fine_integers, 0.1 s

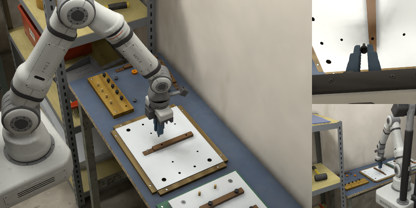R 463 -160 85, 0 1 -100, -8 -100 -1, 12. Base. Camera -238 -1203 1344, 41 62 -67, 84 -55 0
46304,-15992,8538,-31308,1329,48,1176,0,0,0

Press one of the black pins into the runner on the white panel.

46278,-17926,7816,-31382,1312,72,0,6,0,0
